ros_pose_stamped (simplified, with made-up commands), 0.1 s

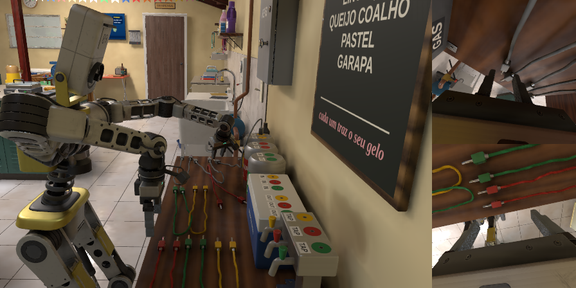R 344 -291 102, 0 0 -100, 0 -100 0, 110. L 530 429 48, -15 48 -86, -87 -49 -12, 38. Base. Camera 489 -1087 553, 2 96 -28, 100 -1 2
right_pose: {position: {x: 0.3442, y: -0.2906, z: 0.1019}, orientation: {x: -1.000, y: 0.000, z: 0.000, w: 0.000}}
right_gripper: {position: 0.1100}
left_pose: {position: {x: 0.5298, y: 0.4291, z: 0.0485}, orientation: {x: -0.841, y: 0.475, z: 0.192, w: 0.177}}
left_gripper: {position: 0.0376}
base: {forward: 0.0000, left: 0.0000, turn_left: 0.000}

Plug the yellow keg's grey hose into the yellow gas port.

right_pose: {position: {x: 0.3442, y: -0.2906, z: 0.1020}, orientation: {x: -1.000, y: 0.000, z: 0.000, w: 0.000}}
left_pose: {position: {x: 0.5315, y: 0.4282, z: 0.0300}, orientation: {x: -0.834, y: 0.486, z: 0.189, w: 0.183}}
